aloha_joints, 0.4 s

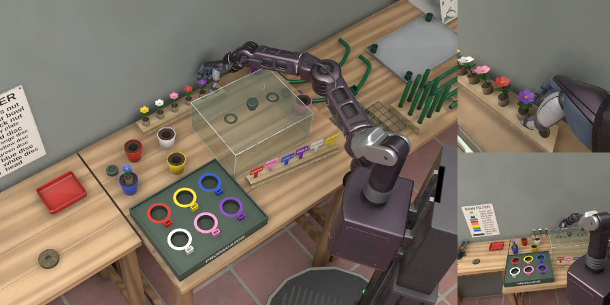R joints 96 59 -109 54 -66 37 -157, 636 -429 66, 21 42 -88, 89 -45 0, 22, tips 12 15 105, 12 63 105, 6 37 62, -9 34 55, -18 33 50. Torso joints 516. Base. Camera 173 850 1511, 17 -58 -80, -95 -32 3
[1.674, 1.029, -1.900, 0.950, -1.151, 0.638, -2.744, 0.27, 0.012, 0.015, 0.105, 0.012, 0.063, 0.105, 0.006, 0.037, 0.062, -0.009, 0.034, 0.055, -0.018, 0.033, 0.050, 0.516, 0.000, 0.000, 0.000]

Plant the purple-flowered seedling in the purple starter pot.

[1.621, 1.007, -1.899, 0.950, -1.153, 0.581, -2.730, 0.27, 0.012, 0.015, 0.105, 0.012, 0.063, 0.105, 0.006, 0.037, 0.062, -0.009, 0.034, 0.055, -0.018, 0.033, 0.050, 0.516, 0.000, 0.000, 0.000]
